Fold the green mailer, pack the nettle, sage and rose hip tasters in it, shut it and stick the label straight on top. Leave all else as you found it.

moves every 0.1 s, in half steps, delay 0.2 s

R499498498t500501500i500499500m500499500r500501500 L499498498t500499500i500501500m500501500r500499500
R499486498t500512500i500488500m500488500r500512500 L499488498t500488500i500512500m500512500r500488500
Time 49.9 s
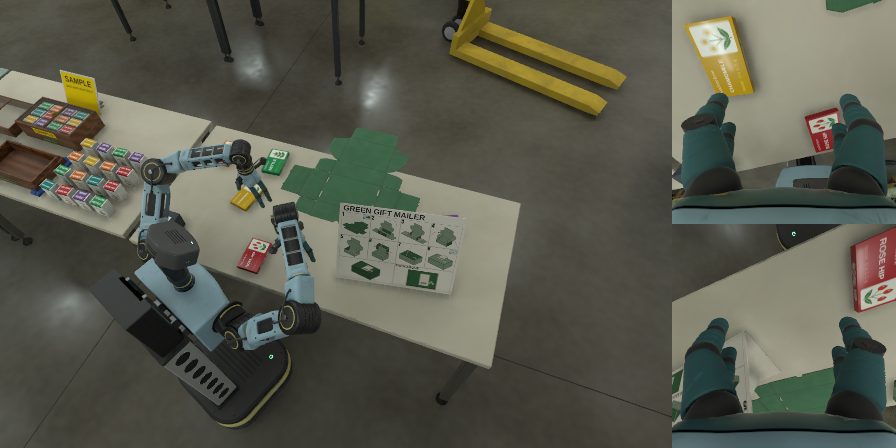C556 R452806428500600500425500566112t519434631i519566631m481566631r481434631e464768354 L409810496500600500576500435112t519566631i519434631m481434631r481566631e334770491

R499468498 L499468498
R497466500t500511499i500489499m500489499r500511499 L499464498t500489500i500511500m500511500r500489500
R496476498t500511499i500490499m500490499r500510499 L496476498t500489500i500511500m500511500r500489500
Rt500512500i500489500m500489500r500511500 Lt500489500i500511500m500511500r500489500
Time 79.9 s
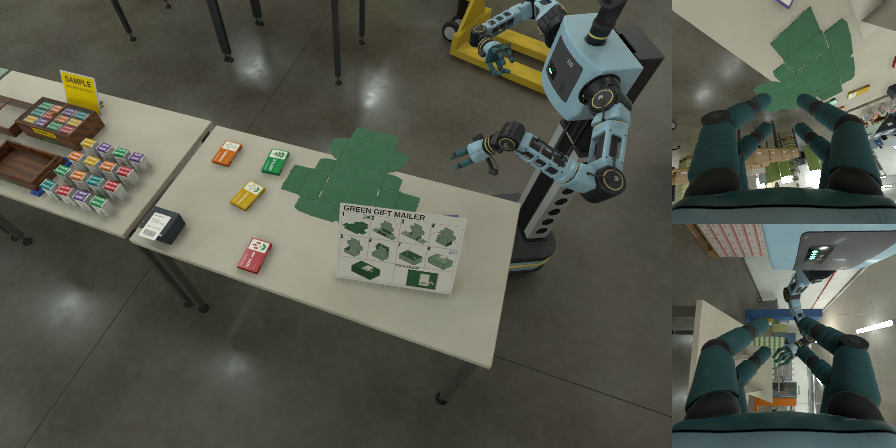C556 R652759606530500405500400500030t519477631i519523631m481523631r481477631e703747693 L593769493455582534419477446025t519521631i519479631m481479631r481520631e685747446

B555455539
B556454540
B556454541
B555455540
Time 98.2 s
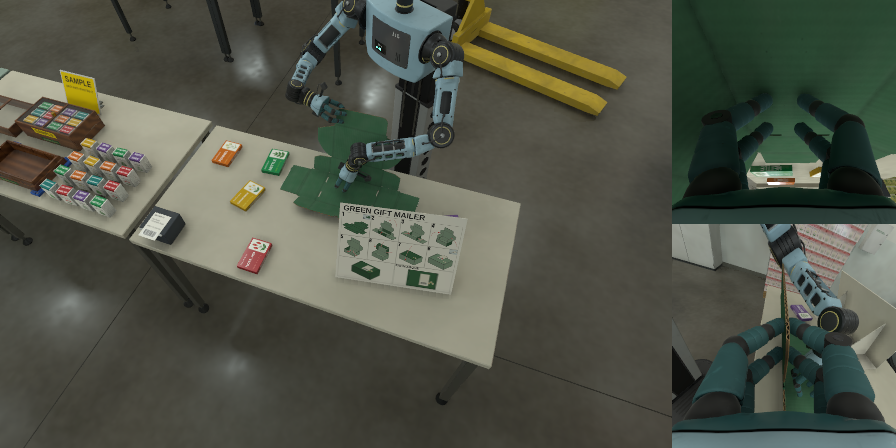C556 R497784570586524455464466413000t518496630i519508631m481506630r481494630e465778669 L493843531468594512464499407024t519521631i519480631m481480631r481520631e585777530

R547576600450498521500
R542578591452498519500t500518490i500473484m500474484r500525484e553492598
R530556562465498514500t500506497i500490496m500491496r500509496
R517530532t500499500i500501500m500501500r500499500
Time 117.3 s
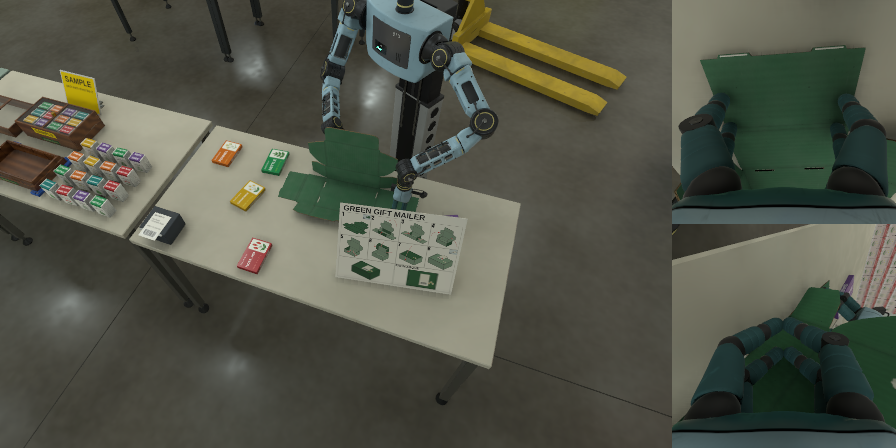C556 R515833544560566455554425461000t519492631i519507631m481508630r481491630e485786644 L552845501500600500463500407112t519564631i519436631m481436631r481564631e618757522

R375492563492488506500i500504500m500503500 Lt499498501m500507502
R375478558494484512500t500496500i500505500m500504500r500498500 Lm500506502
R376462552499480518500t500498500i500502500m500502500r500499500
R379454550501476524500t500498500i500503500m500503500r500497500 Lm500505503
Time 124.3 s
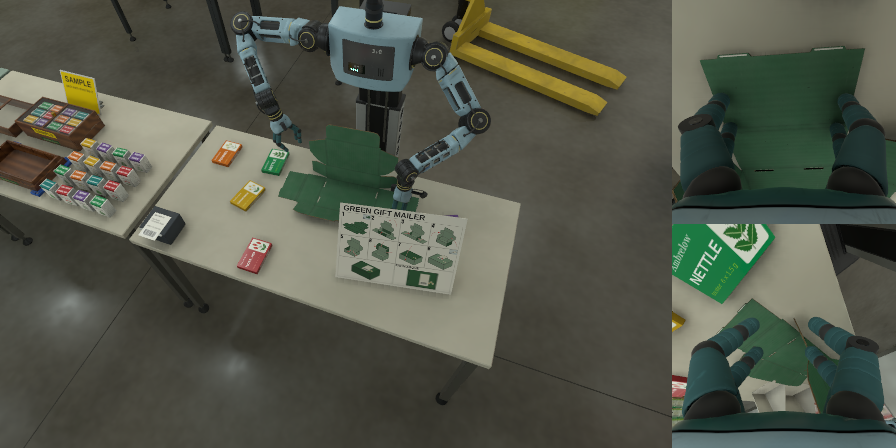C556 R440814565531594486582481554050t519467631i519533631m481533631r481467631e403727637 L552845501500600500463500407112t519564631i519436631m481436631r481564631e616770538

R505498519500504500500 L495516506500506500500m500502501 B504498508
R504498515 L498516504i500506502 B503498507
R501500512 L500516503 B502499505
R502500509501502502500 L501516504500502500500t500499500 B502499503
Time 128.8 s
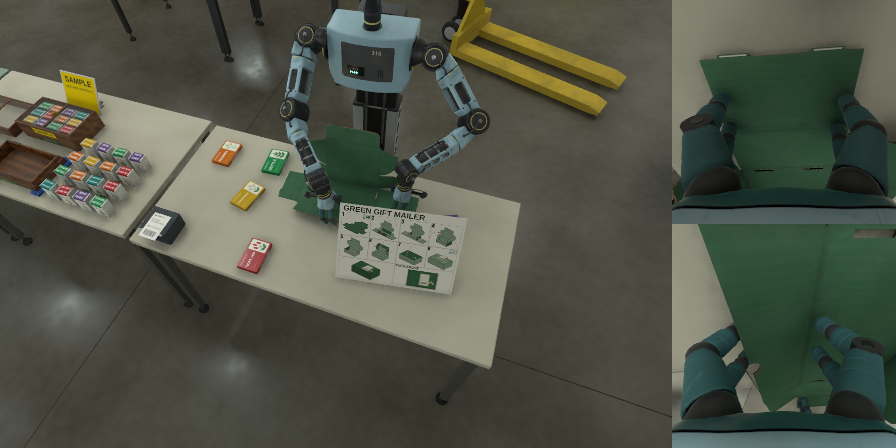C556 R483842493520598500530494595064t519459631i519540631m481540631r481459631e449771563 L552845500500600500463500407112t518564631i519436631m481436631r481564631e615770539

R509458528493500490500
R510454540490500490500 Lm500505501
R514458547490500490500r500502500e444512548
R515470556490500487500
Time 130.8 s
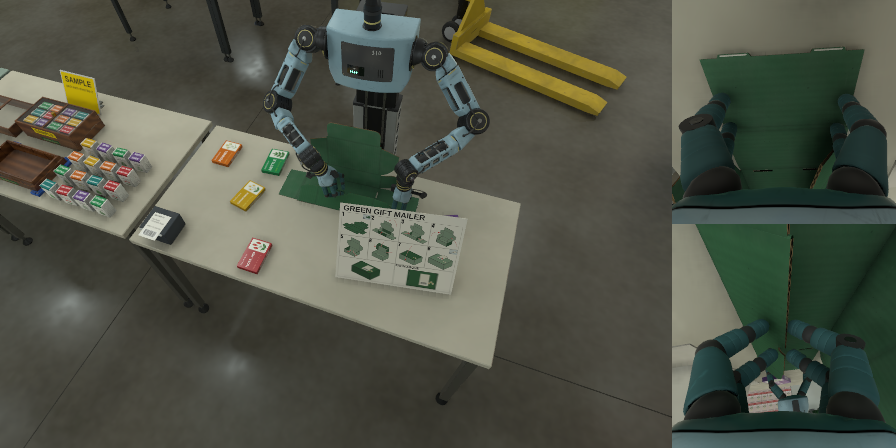C556 R490834516546589498529488595018t518477628i519511625m481510625r481485627e430779585 L552845500500600500462500408112t519564631i519436631m481436631r481564631e615770539

Rt501501501
Rt501502501
hold
Rt501503501
Lm500506503
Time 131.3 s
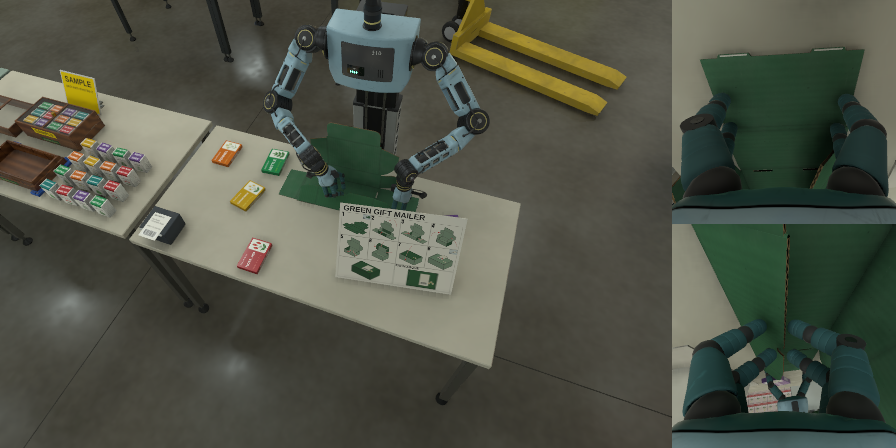C556 R490834516545589498529487595021t518475628i519511625m481511625r481484627e431779584 L552845500500600500462500408112t519564631i519436631m481436631r481564631e615770538

Rt502504501
hold
Lt501499501m500506502
Rt501504501
Rt501505501
Li500503501
hold
Rt501505500 Lm500506501
Lt501498500
Lr500499501
Rt500506499
hold
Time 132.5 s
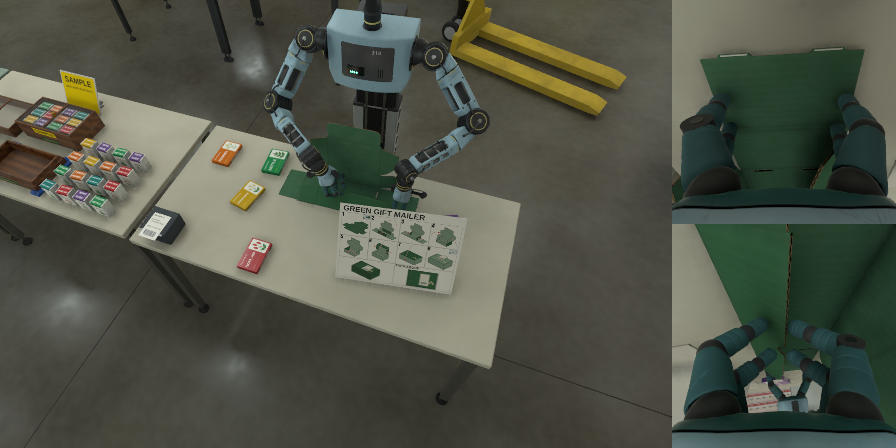C556 R490834516545589498529488595019t519476629i519511625m481511625r481484627e430779584 L552845500500600500462500408112t519564631i519436631m481436631r481564631e615770538

Li500503501
hold
Lt500499501
hold
Rt501506499
hold
Lm500505502
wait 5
Rt502506499
Lm500506503
hold
R502516506506502498500
hold
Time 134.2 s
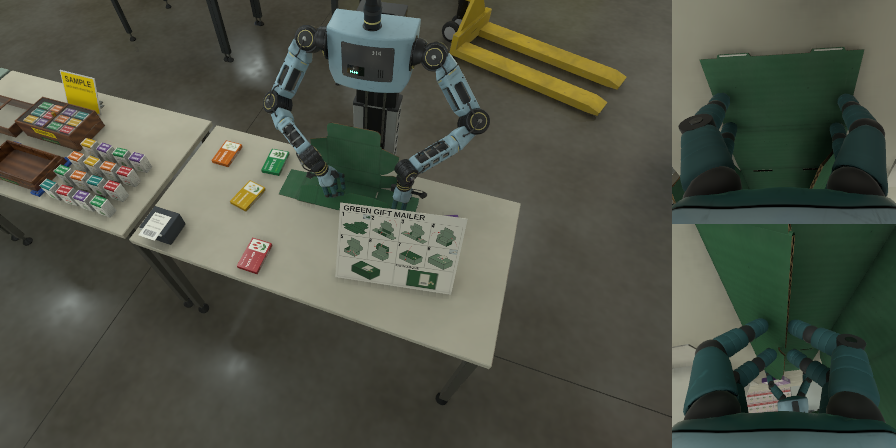C556 R490834516545589498529488595019t519477628i519511625m481511625r481484627e431779584 L552845500500600500462500408112t519564631i519436631m481436631r481564631e615770539

hold
Rt500506500 Lr500500499
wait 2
R503516508 Lm500507501
hold
Lr500500501
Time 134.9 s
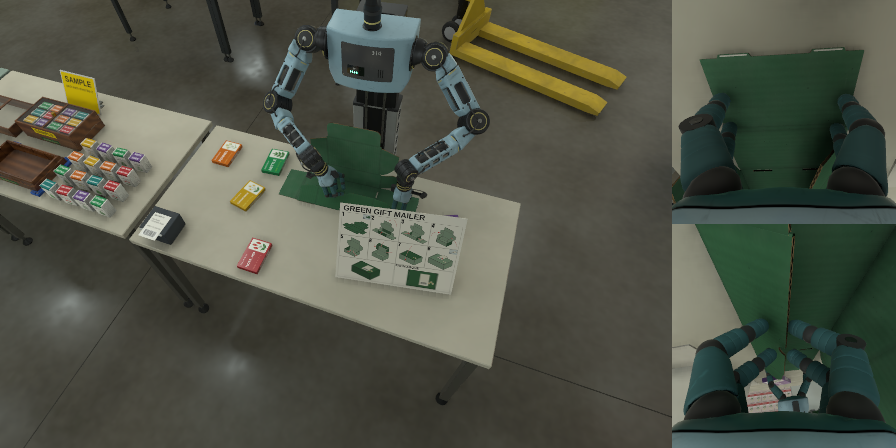C556 R490834516545589498530487595019t519477629i519511625m481511625r481484627e431779584 L552845500500600500462500407112t518564631i519436631m481435632r481564630e615770539

Rt501507499 Lt501498500
Rt501504500i500503501m500503501r500497501
R502510503502500499500t501503500
R502502499498500501500t501501500i500505501m500506501r500495501 Lt501498501
R500496493495500504500t501496502i500512504m500513504r500490502
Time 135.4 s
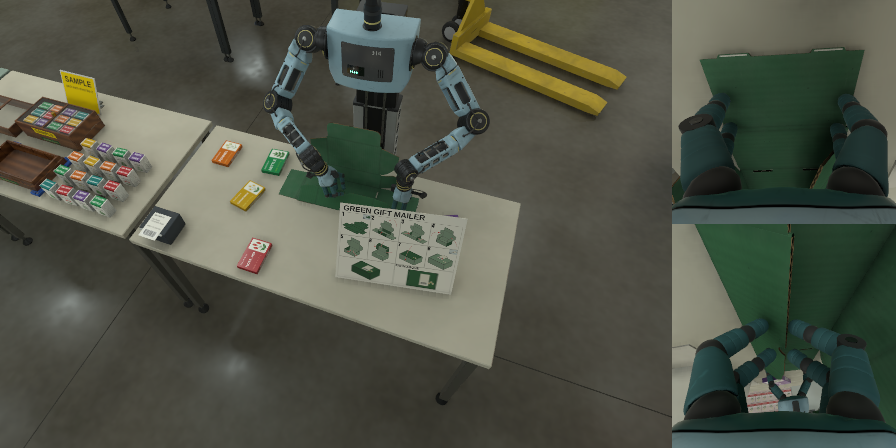C556 R490834516545589497530488595021t519477629i519513625m481512625r481482627e430779585 L552845500500600500462500407112t519564631i519436631m481436631r481564631e615770539

R499490488494502505500t501494502i500513504m500513504r500491502
R496488485494502505500t500488503i500516504m500516504r500488503 Lm500506503
R498490484493500508500t500491502i500509502m500509502r500494502 Li500502501
R497490480493500510500t500486500i500511501m500511501r500490501
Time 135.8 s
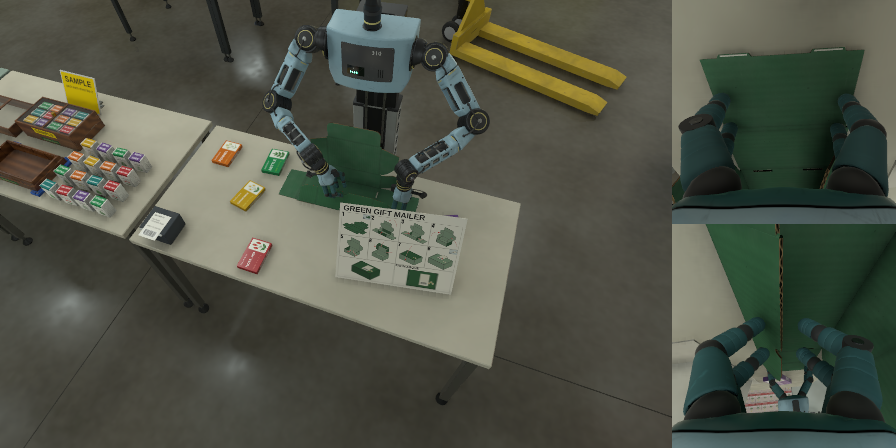C556 R489833515543590494530492595036t519472630i519524629m481524629r481474629e430779585 L552845500500600500462500407112t519564631i519436631m481436631r481564631e615771539

R496488475494500512500t500491500i500507501m500507501r500494500
R492488466498500517500t499491499i500508501m500508501r500493500
R484492457501500524500t499502499i500502500m500502500r500499500
R477498457505498529500 Lm500507502
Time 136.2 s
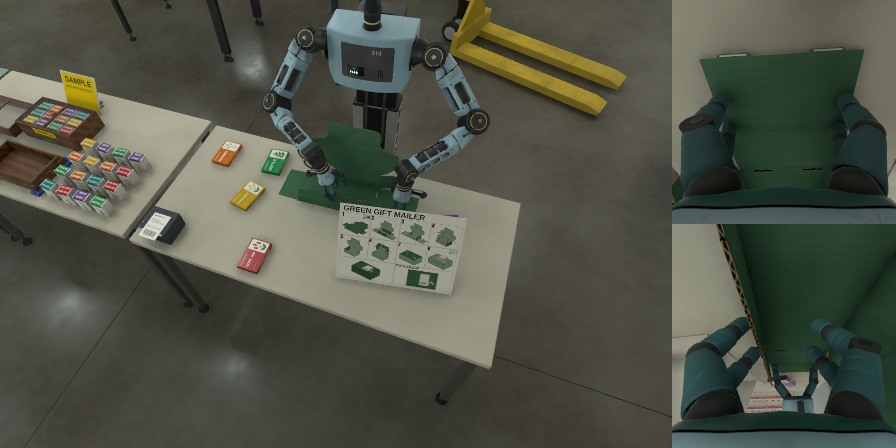C556 R488831511537592491530497595062t519457632i519535631m481535631r481464631e430777583 L552845500500600500462500407112t519564631i519436631m481436631r481564631e615770539

R472506463507500532500t500509500i500496500m500496500r500501500
R469512473508500534500t500503500i500494500m500494500r500506500
R469514479507500532500t500509500i500483498m500483498r500518498
R468514482509500531500t500505500i500496500m500496500r500505500 Lt500498501
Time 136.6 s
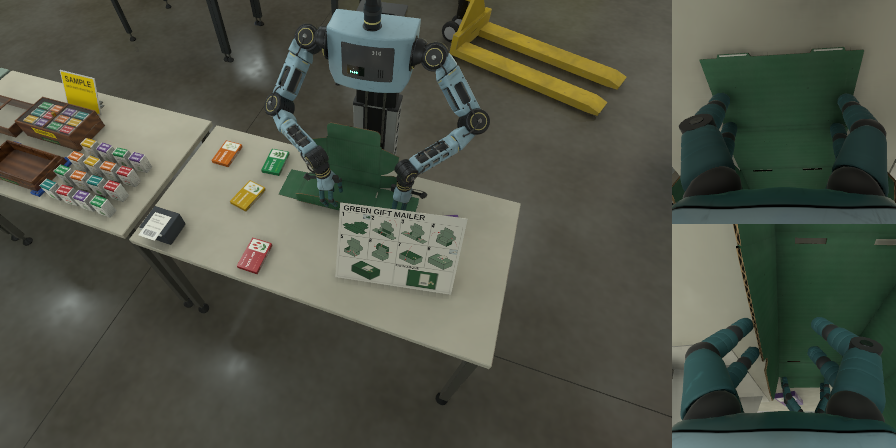C556 R484831505521598494530499595057t519462631i519535631m481535631r481463631e434774575 L552845500500600500462500407112t519564631i519436631m481436631r481564631e615770539

R471514485508500530500t500505500r500501500
R479510489506500521500t500503500
Li500503502r500499501
R498502497501500504500
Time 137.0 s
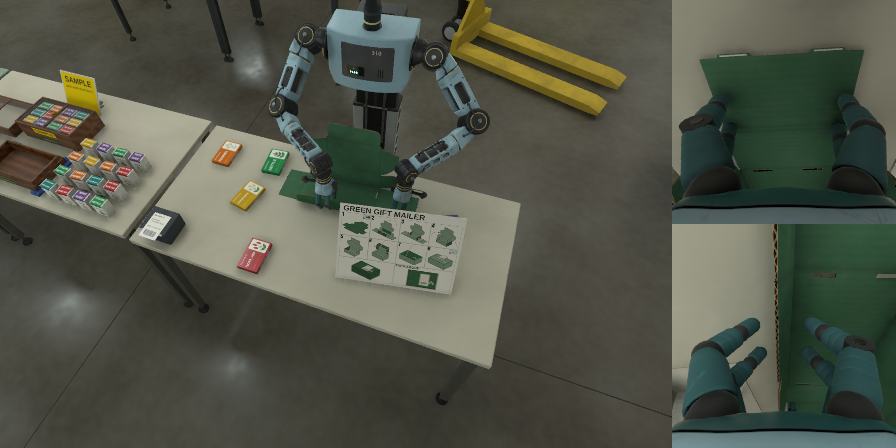C556 R477833501502600500530500595045t519469631i519529631m481529631r481471631e439771568 L552845500500600500462500407112t519564631i519436631m481436631r481564631e615770539

R502500499
Li500503501m500507502
Rt500503500i500498500m500498500r500503500 Lr500499500
R502502503t500505499i500492499m500492499r500508499 Lm500507502
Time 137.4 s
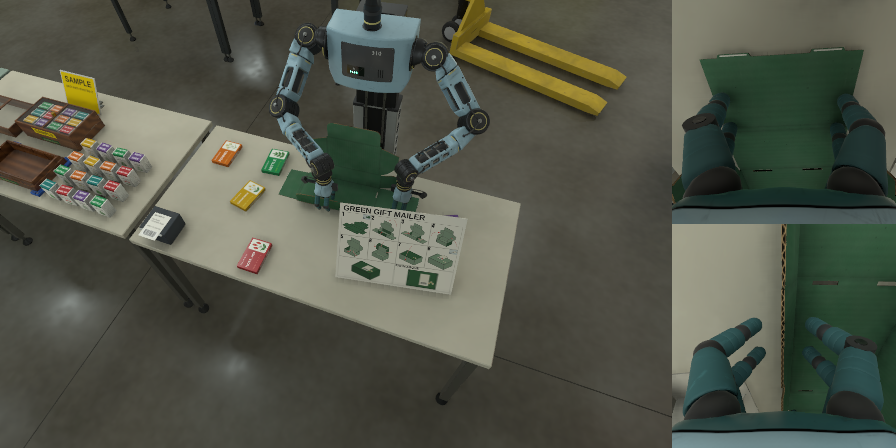C556 R477834501500600500530500595044t519470631i519530631m481530631r481470631e439770567 L552845500500600500462500407112t518564631i519436632m481436631r481564631e615770539

R503504508500502500500t500503500i500497500m500497500r500503500 Lt501499501
R504506512t500504499i500494499m500494499r500505499
R504508515t500511498i500484496m500485496r500515496
R503508513500502500500t500504501i500497501m500497501r500503501
R504506512t500504500i500493499m500493499r500507499
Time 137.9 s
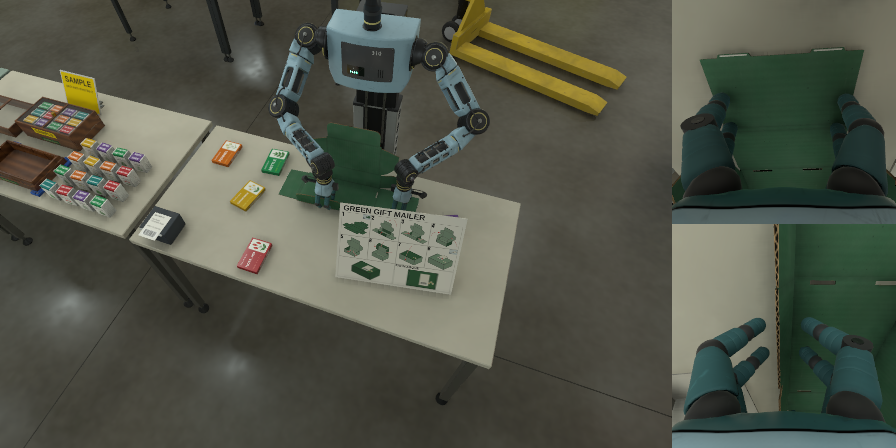C556 R477834502500600500531500595035t519474630i519525631m481525630r481475630e439771568 L552845500500600500462500407112t519564631i519436631m481436631r481564631e615770539

R503506510t500500501i500502502m500502502r500498502 Li500503500
R504506512t500505498i500493498m500493498r500507498
R503504510t500512496i500483493m500483494r500517494 Lt500498500
R503504508502502499500t500519492i500471485m500472486r500529485 Li500503501
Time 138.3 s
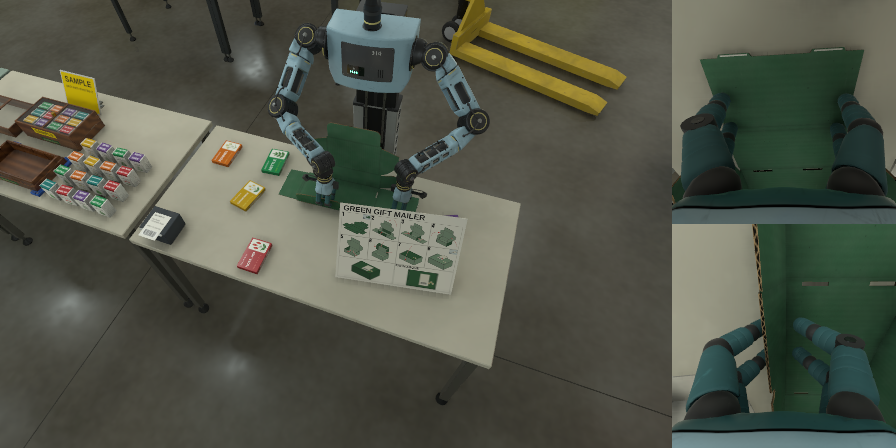C556 R477835505500600499532501595021t519480630i519517630m481517630r481482630e438772569 L552845500500600500462500407112t519564632i519436631m481436631r481564631e615770539

Rt500517492i500474485m500474485r500528484
Rt500508496i500486492m500487492r500518490
Rt500503499i500494497m500495497r500511495
Rt500507497i500489494m500489494r500516491
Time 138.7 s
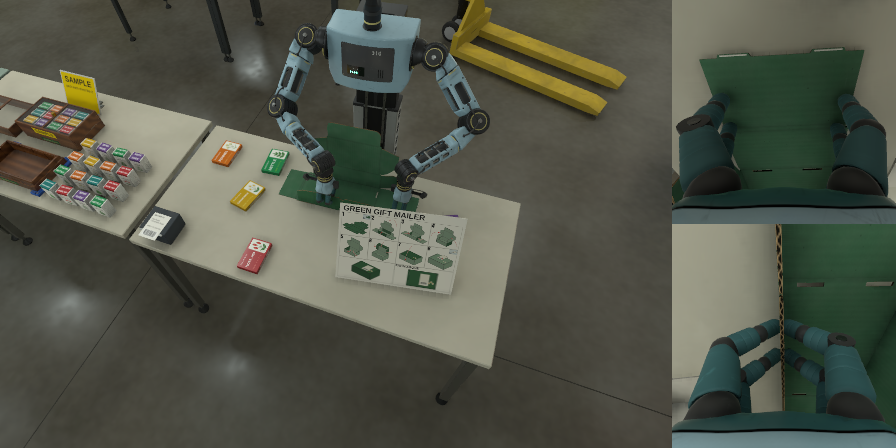C556 R478836506500600500532500595000t519491627i519504625m481504626r481491627e437773570 L552845500500600500462500407112t518564631i519436630m481436631r481564631e615770539

Rt500508496i500486492m500487492r500518490 Li500503502
Rt500511495i500482489m500482489r500523487
Rt500512494i500481488m500482488r500523486
Rr500523486 Lt501498501m500507503
Rm500482488
Lm500508503
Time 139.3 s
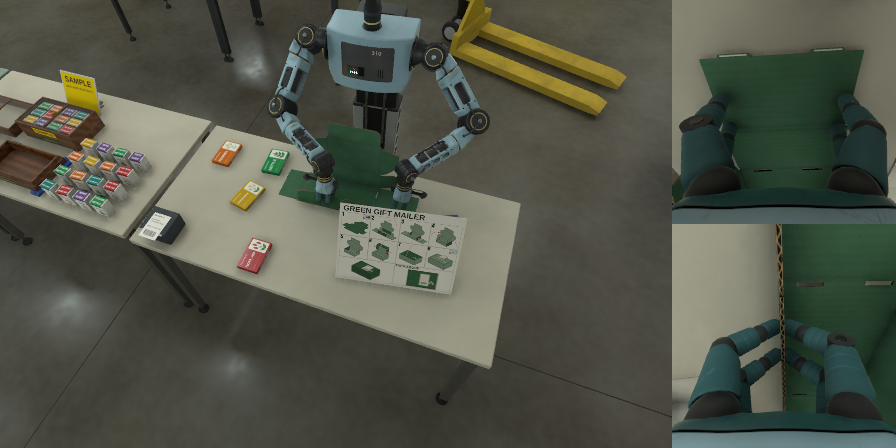C556 R478836506501600500533500595000t519491627i519504626m481505626r481491627e437773570 L552845500500600500462500407112t519564631i519436631m481436631r481564631e615770539

R501506502
R501510502 L504510502
R504510505 L504492502
R503510508 L504482495501498502500t500496501i500506502r500494502
R503510508 L501482479502496506500t500485503i500522504m500522504r500476504
L500490467503496510500t500475504i500538503m500536502r500460503
L501498462504496515500t500472502i500543499m500541498r500456499
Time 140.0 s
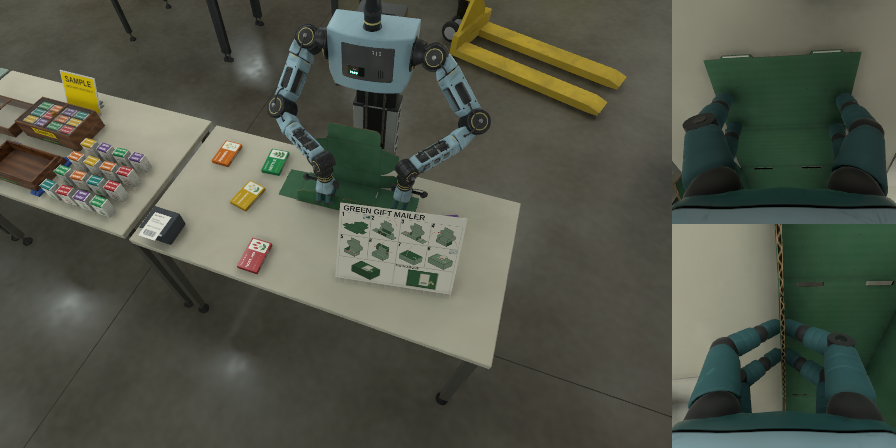C556 R478836506500600500533500594000t519491626i519504625m481505625r481491627e437773571 L553844500500600501463501407105t519561632i519440633m481442633r481561632e616770538

L501500459504496515500t500506497i500488495m500487495r500510496
L501502459504496515500t500504496i500491495m500490495r500510496
L501502459504496512500t500506497i500482496m500483497r500518497
L500502457503496513500t500504498i500489497m500490497r500512497
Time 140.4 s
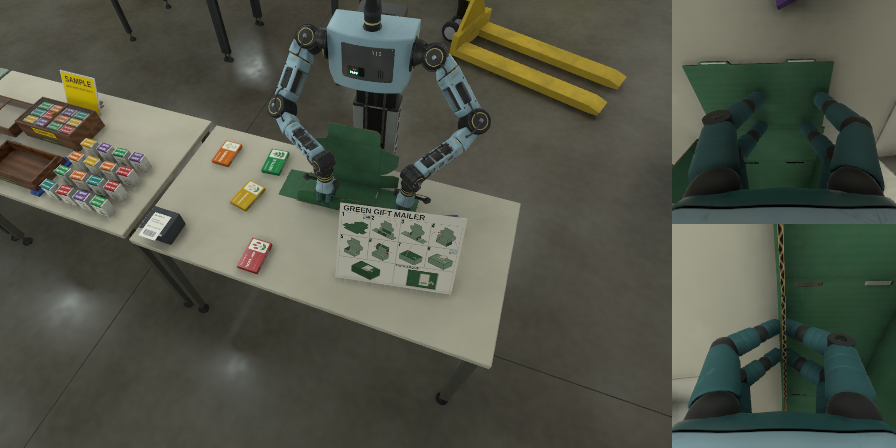C556 R478836507500600499533500594000t519491626i519504625m481505625r481491627e437773571 L552843493492600504465500406064t519544634i519464635m481465634r481534634e615769537

L485502471503496510500i500491499m500491499
L458502497
L435500524501498504500r500503500
L431498545
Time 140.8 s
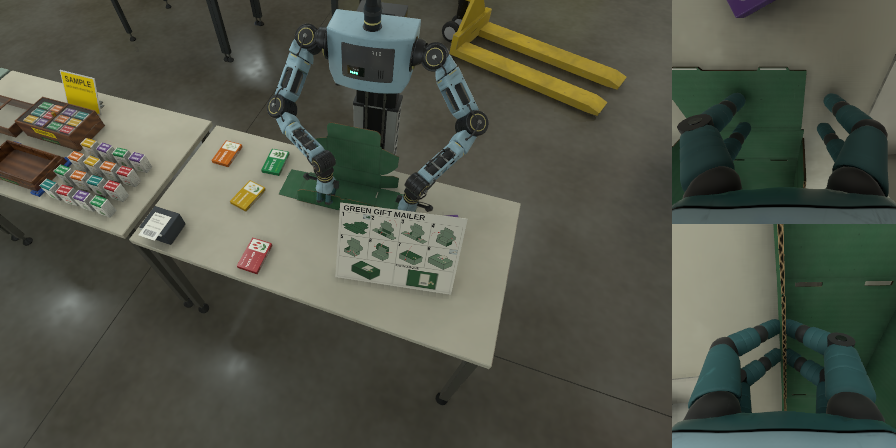C556 R478836507500600499533500594000t519491626i519504626m481505625r481492627e437773571 L551844487485599506467501406082t519550631i519451631m481452631r481549631e613770536

L449498565502500506500
L480498579502500509500
L492498584504500512500
L480498576505500514500r500499500
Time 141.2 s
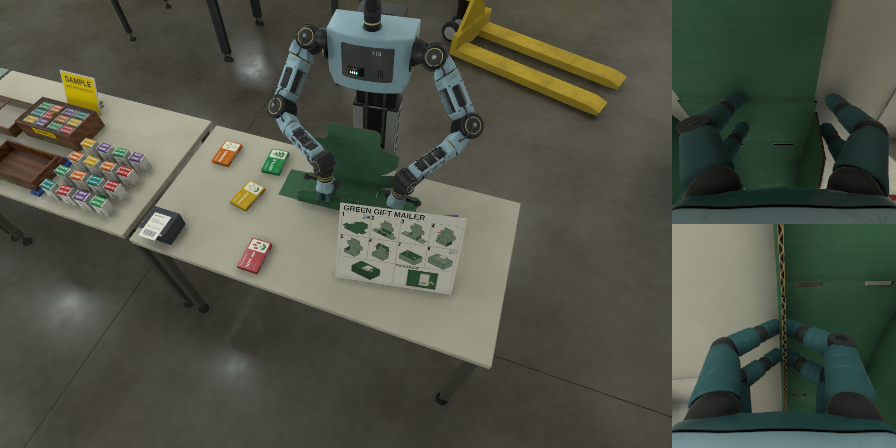C556 R478836507500600500533500594000t519491626i519504626m481505625r481492627e437773571 L540843495482598506468500405084t519550631i519450631m481450631r481551631e609772536

L452500559505500514500
L426500544505500514500
L409498532505502514500r500496501
Ri500484490m500478487r500519488 L402498527504502512500r500494501
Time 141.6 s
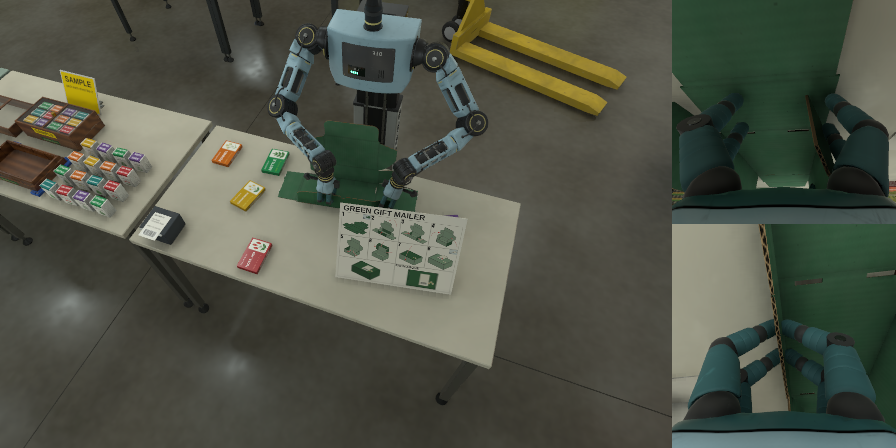C556 R478836507500600500532500595000t518490627i519503625m481507626r481494626e437773571 L536843507475596508468500405084t519550631i519450631m481450631r481554630e614773541

R498510501 L416498522504502509500r500493501
Rm500477487r500516490 L445502517r500494501
L492504503501502502500r500494501
L544504489500502503500r500495502
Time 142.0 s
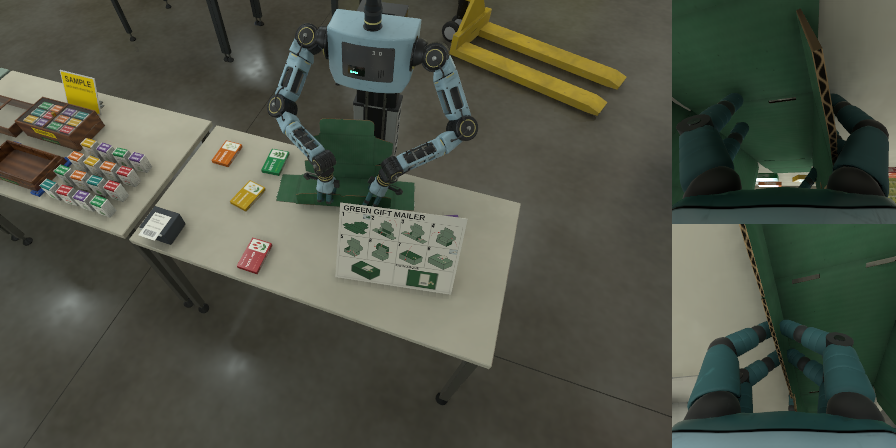C556 R478836507501600500531500595000t518489627i519502625m481509626r481496626e437773571 L521842511468594511468500405085t519550631i519450631m481450631r481552630e606778540

L581504478500502503500r500495502
L604504471501502504500
Rt501514493i500486491m500476486 L611500468501500504500
L610492466502500506500r500501500
